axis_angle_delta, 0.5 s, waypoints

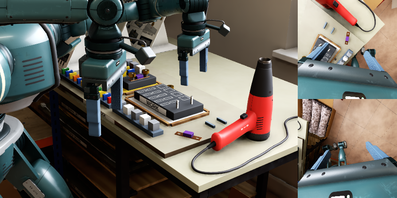R 405 -299 1092, 0 0 -100, 0 -100 0, 110. L 481 217 999, 5 1 -100, -27 -96 -3, 110. Base. Camera 701 -1093 1491, -24 89 -40, 96 26 1

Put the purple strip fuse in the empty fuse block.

right position: 0.0 0.0 0.0
left position: -0.9 0.5 0.0; rotation: -0.07 0.80 0.60 4.5
base: 0.0 0.0 0.0
